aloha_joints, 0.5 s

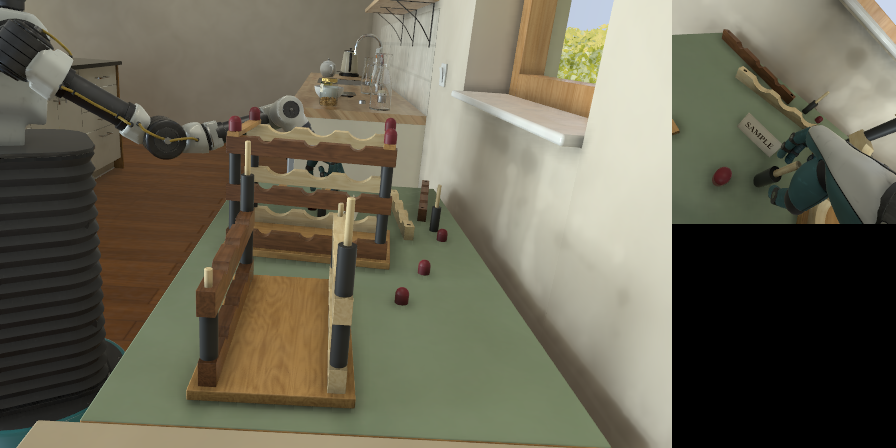R joints 59 3 54 -16 -73 29, 714 -305 85, 0 0 -100, 87 -50 0, 39, tips 15 20 124, 24 74 126, 6 74 125, -10 40 66, -22 39 59. Torso joints 248. Base. Camera 13 -1518 455, 50 81 -32, 86 -50 7
[1.023, 0.045, 0.942, -0.276, -1.268, 0.499, 0.40, 0.015, 0.020, 0.124, 0.024, 0.074, 0.126, 0.006, 0.074, 0.125, -0.010, 0.040, 0.066, -0.022, 0.039, 0.059, 0.248, 0.000, 0.000, 0.000]

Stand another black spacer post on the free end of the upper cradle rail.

[1.000, 0.045, 0.897, -0.283, -1.200, 0.522, 0.40, 0.015, 0.020, 0.124, 0.023, 0.075, 0.126, 0.006, 0.074, 0.125, -0.010, 0.040, 0.066, -0.021, 0.039, 0.059, 0.248, 0.000, 0.000, 0.000]
